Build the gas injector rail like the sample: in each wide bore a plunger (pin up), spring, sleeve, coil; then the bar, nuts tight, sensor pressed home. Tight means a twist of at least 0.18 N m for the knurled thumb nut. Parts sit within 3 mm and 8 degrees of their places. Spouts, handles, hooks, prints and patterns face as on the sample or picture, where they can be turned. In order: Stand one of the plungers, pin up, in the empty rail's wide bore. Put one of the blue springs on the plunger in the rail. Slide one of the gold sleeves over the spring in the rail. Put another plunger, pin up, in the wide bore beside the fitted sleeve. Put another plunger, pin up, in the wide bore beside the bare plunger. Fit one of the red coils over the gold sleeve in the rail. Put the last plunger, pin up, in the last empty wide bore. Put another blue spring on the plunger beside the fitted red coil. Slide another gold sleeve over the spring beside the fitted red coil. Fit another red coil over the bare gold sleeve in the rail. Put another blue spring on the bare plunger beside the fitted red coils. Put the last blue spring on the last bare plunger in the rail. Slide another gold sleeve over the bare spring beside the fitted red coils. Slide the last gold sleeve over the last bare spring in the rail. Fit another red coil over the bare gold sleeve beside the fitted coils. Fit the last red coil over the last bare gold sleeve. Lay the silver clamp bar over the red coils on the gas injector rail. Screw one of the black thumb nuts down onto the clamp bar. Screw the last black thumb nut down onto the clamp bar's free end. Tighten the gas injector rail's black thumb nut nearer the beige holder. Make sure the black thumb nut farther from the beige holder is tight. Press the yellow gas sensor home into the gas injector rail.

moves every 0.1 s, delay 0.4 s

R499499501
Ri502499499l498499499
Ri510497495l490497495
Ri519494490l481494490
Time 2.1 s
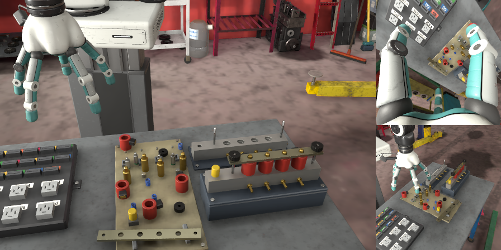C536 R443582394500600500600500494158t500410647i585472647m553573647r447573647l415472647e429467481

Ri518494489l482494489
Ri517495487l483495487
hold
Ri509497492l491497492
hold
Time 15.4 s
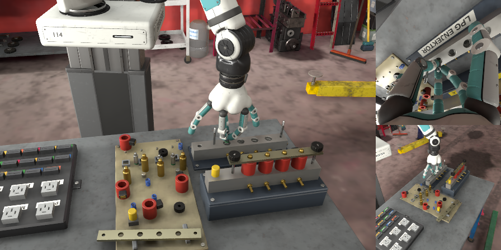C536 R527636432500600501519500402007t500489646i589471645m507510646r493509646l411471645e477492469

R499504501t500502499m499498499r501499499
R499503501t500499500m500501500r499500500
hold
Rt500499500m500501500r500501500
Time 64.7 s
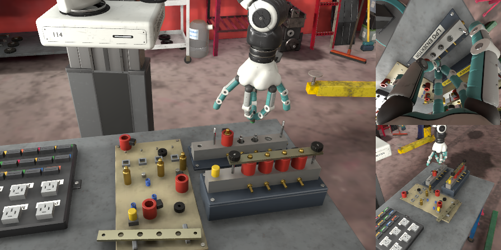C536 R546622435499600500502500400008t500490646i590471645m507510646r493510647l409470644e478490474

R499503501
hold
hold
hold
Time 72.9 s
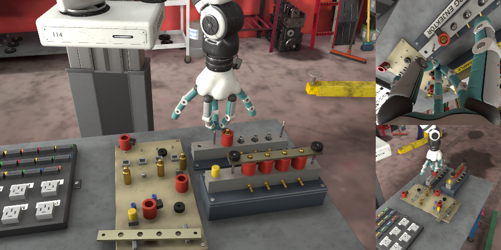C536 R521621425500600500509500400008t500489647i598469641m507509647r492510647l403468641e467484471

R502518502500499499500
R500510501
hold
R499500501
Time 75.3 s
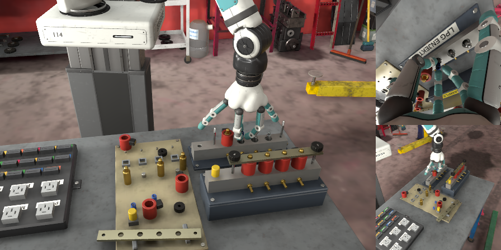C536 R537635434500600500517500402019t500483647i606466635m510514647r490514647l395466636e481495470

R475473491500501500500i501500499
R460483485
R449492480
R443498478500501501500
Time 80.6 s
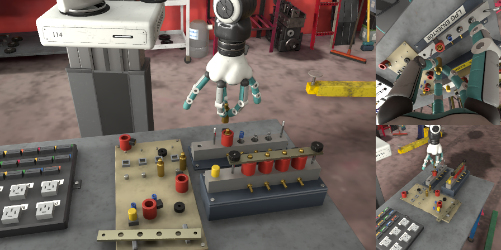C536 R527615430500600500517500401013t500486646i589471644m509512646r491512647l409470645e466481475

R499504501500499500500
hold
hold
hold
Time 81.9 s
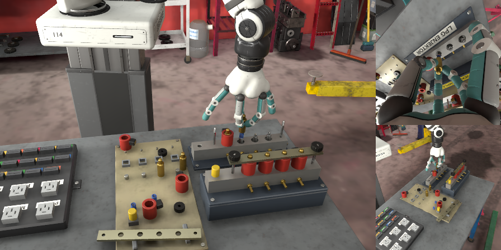C536 R537626434500600500518500402013t500486646i589471644m509512646r491512647l409470645e477490473

R499507501
R499506501
R499505501
R499505501
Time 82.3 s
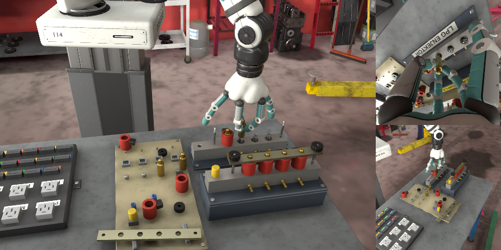C536 R537630434500600500518500402013t500486646i589471644m509512646r491512647l409470645e479492472

R499504501t500506497i500500501m497495497r504495497
R499503501t500502499i500500501m499498499r501498499
R499502500t500499500i499500500m500501500r500501500
Ri499500500m500501500
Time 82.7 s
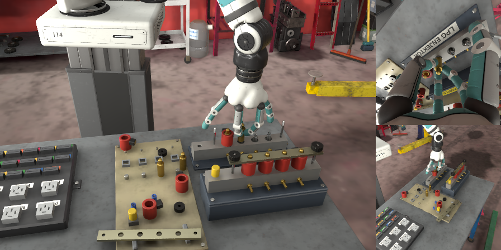C536 R537633434500600500518500402013t500486646i589471644m509512646r491512647l409470645e480494471

Rm500501500r499501500
R499499501t500499500m501501500
Rt500497500i504499498m502502500r498503500l497499499
Rt500495500m502503500r498503500
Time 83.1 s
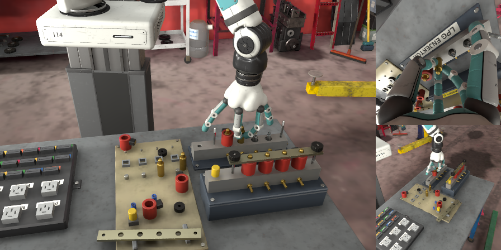C536 R537635434500600500518500402015t500485647i589471645m509513647r491512647l409470645e481495470

Rt500497500i505498497l496499497
Ri511497493m501501500l493498495
Ri515495491l486496490
Rl486495489
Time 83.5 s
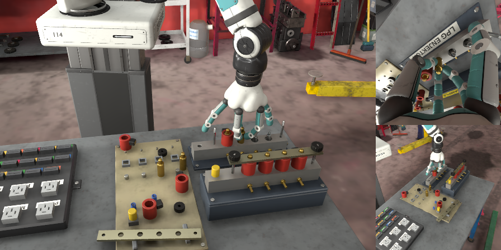C536 R537635434500600500518500402019t500483647i590470645m510514647r490514647l408470644e481495470

R499497501i509497493l489496491
R499493501i506498495r500500499
R497484499500502500500t500496499m502503500r498503499l496499497
R494474496500504500500t500492500m504506500r495506500
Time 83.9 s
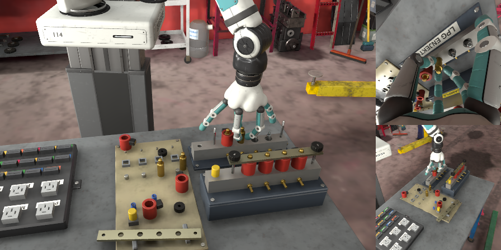C536 R537635434500600500518500402024t500480647i602467638m512516647r488516647l399467639e481495470

R486465488500508499500t500490500m506508500r494509500
R476459478500514499500t500492500i501500499m506508500r494508500
R466458469501520500500t500495500m504505500
R461459463501524501500
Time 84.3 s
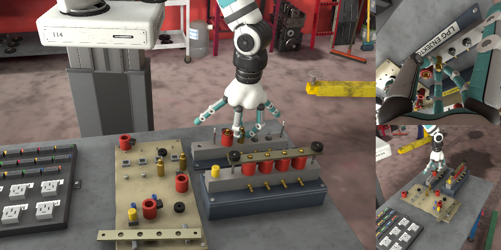C536 R536633434500600500517500401026t500479647i611464631m512517647r488517646l388464630e480493471

R458467461500526501500
R458476461500526500500
R457487461500526500500
R457497460500526501500
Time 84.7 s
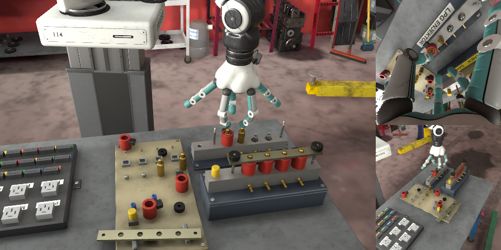C536 R527616425501600500497500400047t500468647i612463630m518525646r482525646l387464629e468484472

R458510460500527501500
R458521461499526501500
R459531462499525500500
R461538464499524500500
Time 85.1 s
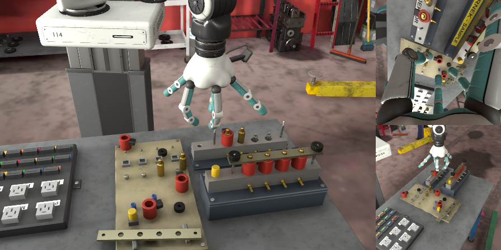C536 R510606407501600501460501409049t500468647i613463629m519526647r481527646l387464629e457480468

R468541471500519500500
R477540480499514500500
R488536490499508500500
R495530498
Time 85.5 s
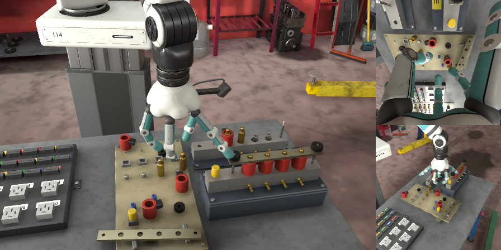C536 R492614390501600501428501431049t500468647i613463629m519526647r481527646l387464629e453485457

R499520500
R499510501
hold
R499500502
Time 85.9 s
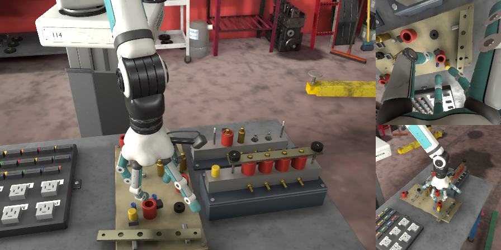C536 R482632380501600501414501449049t500468647i613463629m519526647r481527646l387464629e452496445

hold
hold
R499504501
R499510501499500501500
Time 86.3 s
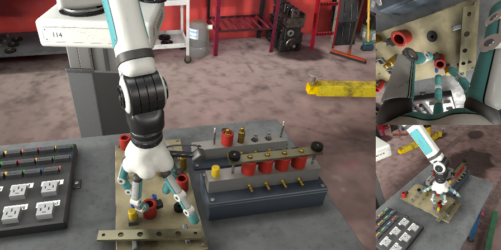C536 R482638380501600501414501449049t500468647i613463629m519526647r481527646l387464629e453499442

R499512500
R500510500499499500500
R499508501
R499506501t500502500m499499500r501499500
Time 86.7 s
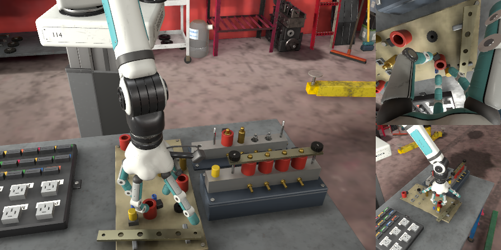C536 R482639380501600501414501449049t500468647i613463629m519526647r481527646l387464629e454500442

R499504501t500506500m497496500r503496500
R499502501
R499501501t500506500m497496500r503496500
Rt500501500m497496500r500499500
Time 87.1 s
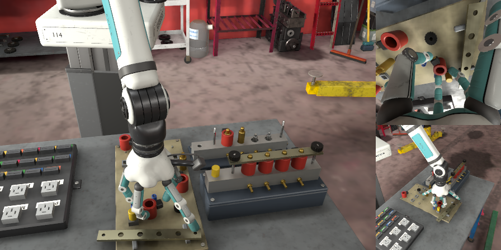C536 R482644380500600500415500448049t500468647i613463629m519526647r481527646l387464629e455503440

Rt500502499m499499499r501498499
Rt500506497i498501502m497497498r503496498l501500501
Rt500508497i494502505m497496498r504495498l505501504
R500496501t500507497m497496498r504495498l507502506
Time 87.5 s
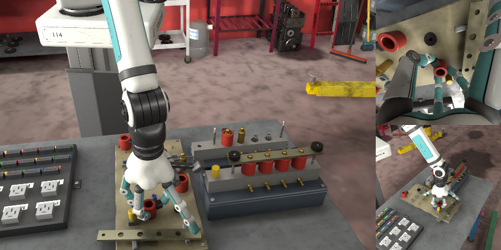C536 R482645379500600499415500448041t500473647i613463629m517523647r483524647l387464629e455504440

R499491501i494502505l506502505
R499480501i494502505l506502505
R499469501i494502505r504494497l506502505
R500460502i494502504m496495497l506502504
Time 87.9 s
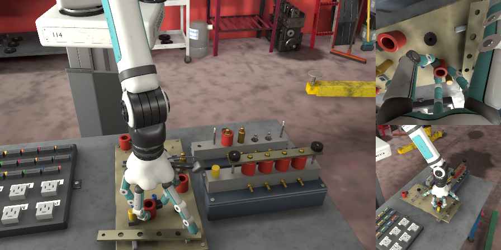C536 R482645379500600499415500448039t500474647i609465632m516522647r483524647l391464632e455504440

R502456504500499500500i494502504
R509454510500494500500t500508496i493502504r505494497l503501502
R517454519501487500500t500509496i493502504m496495497l505502503
R528456531501480500500i494502503r505493497l505502503
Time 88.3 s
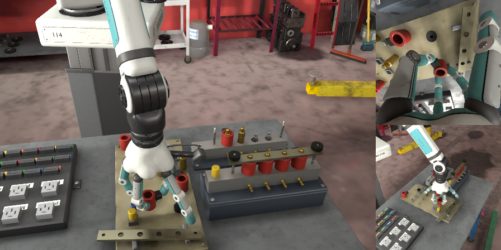C536 R482636380500600499415500448039t500474647i602467638m516522647r483524647l397467638e454499443

R537462539500475501500i495502503
R542473544500471501500i496501502l503501502
R543484545501470500500
R542493545501470500500
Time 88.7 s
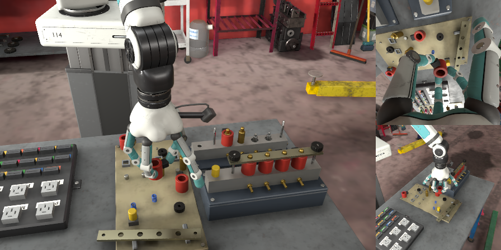C536 R488616385500600500422500437039t500474646i594469643m516522646r483524646l403469642e452488452

R542497544500470500500
R542501545500470500500
R542504545501471499500t500508497m495495498l499500499
R542513544501471499500
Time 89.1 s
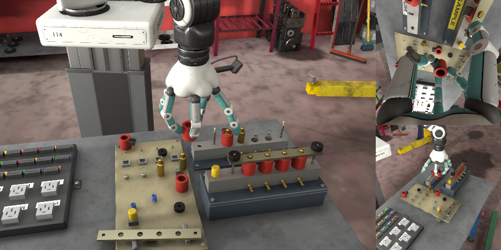C536 R506607404499600499455499411039t500474646i590471645m516522646r483523646l407470644e456480466

R539522541500473500500
R531529533500478500500l502500501
R521530523501485499500
R510522512501492499500
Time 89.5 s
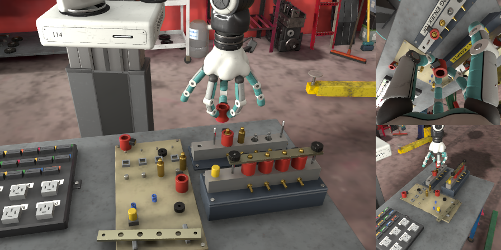C536 R524608423500600499498499400039t500474646i590471645m516522646r483523646l407470644e463480473

R503511505
R500503501
hold
hold
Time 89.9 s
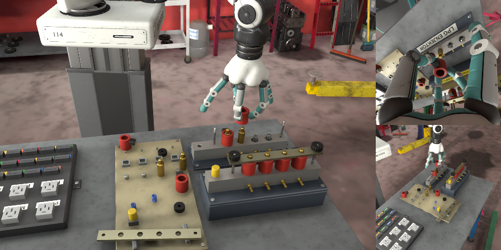C536 R536620436499600500527500404039t500474647i590471645m516522646r483523646l408470644e474486475

hold
R499501502500499500500r506493496
R499503503
R499504502
R499504501
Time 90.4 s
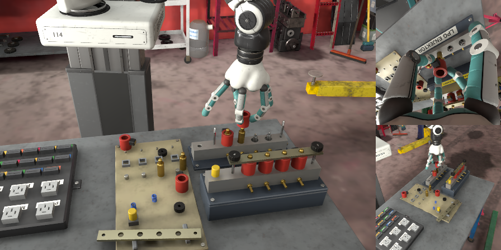C536 R536622436500600500528500404039t500474647i590471645m516522646r483523646l409470645e475487475

R499506500
R499509501
R499510501
R499509501
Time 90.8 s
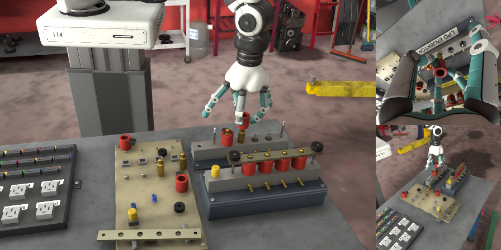C536 R536624436499600500529500404039t500474647i590471645m516522646r483523646l409470645e476488475

R499508500
R499508500
R499508501
R499507501
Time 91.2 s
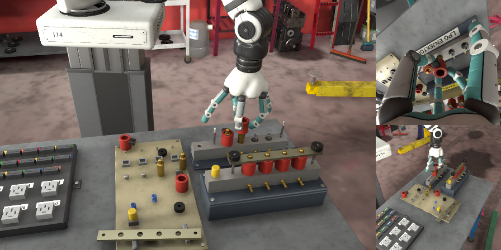C536 R536628436500600500529500404039t500474647i590471645m516522646r483523646l409470645e478490474

R499506501
R499506501
R499505501
R499504501t500506497m496496498r505495498
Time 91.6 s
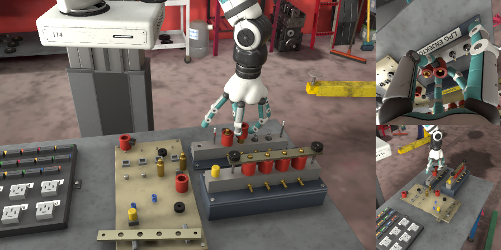C536 R537632436500600500529500404039t500474647i590471645m516522646r483523646l409470645e480492472

R499503501t500502499m499499499r502498499
R499502501t500499500m500501500r499500500
Rm500501500
Rt500499500m500501500r500501500
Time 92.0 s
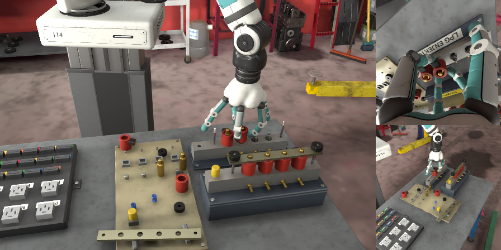C536 R536635436499600500529500404039t500474647i590471645m516522646r483523646l409470645e481494472

Rt500499500m501501500r500501500
Rt500497500m502502500r499503500
Rt500497500m502503500r498503500
Rt500496500i508498496l493498496
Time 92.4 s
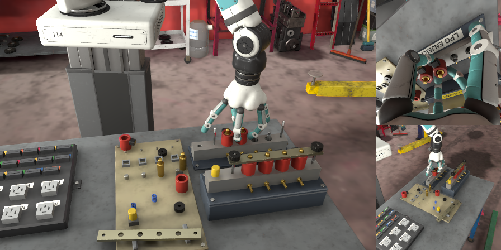C536 R536636436500600500529500404042t500472647i590471645m517523647r482524647l409470645e481495471

Ri513496492r499500500l487496492
R499496501i515495491r500499500l487496492
R499492500t500503500i517495487m499498500r501498500l485495488
R499482500t500507500m497495500r503496500
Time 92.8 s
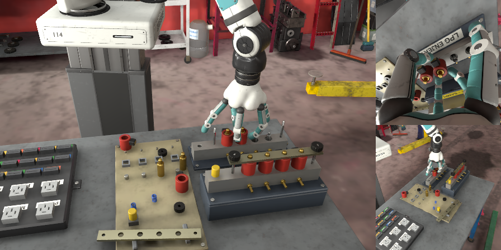C536 R536636436500600500529500404048t500469647i590471645m518526647r481527647l409470644e481495471

R497473499t500509500m495493500r505493500l494498494
R491470495500497500500t500510500m494492500r506492500
R483473488500494500500t500506500m494491500r507491500
R472481477500491500500t500506500m497495500r504495500
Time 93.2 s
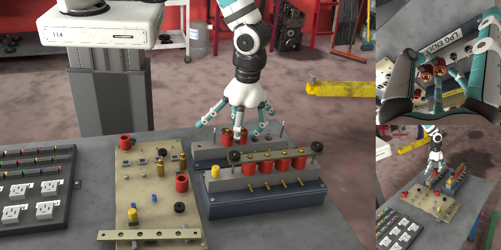C536 R537635436500600500529500404049t500468647i607465634m519526647r480527647l393465635e481494472

R462490469500488500500m497496500r504495500
R456496463500486500500t500505498i502499498m498497498r502497498l496499497
R454499462500486500500t500501500i503499497m499499500r501498500l496499496
R454499462499486500500i504498496
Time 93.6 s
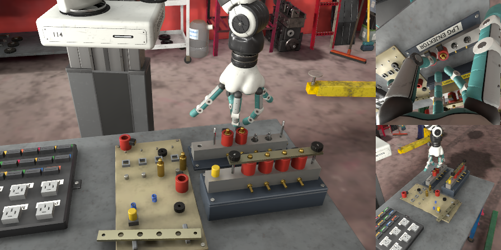C536 R532622432500600500534500406026t500480647i610465632m512516647r487517647l391465633e474487473

R454500463499485500500
R454506463499485501500
R454513463500485501500i502499498
R456524464500485500500i501500499
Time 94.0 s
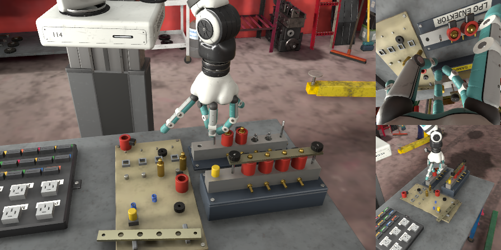C536 R514621416501600500552500415018t500483646i610465632m510514646r490514647l389464631e465484467

R459532466499486500500
R467534474499490501500
R477530483499493501500
R488520492499496500500
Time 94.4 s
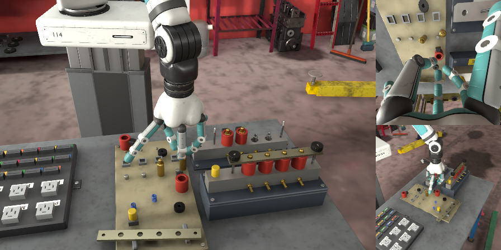C536 R494625399501600501570500429019t500483647i613463629m510514647r490514647l388464629e457486458

R496510498
hold
hold
R499499501
